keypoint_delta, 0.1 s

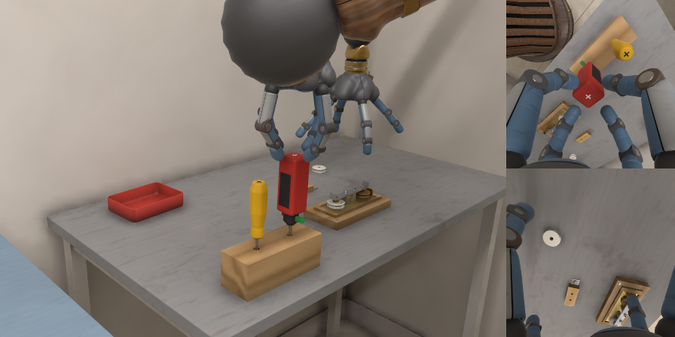R 274 400 1446, 0 100 0, 23 0 -97, 195, tips 0 -110 179, 146 0 158, 0 109 179, -146 0 158. L 76 276 926, 0 100 0, -74 0 -68, 53, tips 0 37 179, 37 0 179, 0 -36 178, -37 0 178. Base. Camera 519, 1 32 95, 100 -2 0

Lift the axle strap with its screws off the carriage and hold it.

R500500500t500500500i500500500m500500500r500500500 L500501500496499496504499504t500504502i506500502m500496502r494500502 B500500500
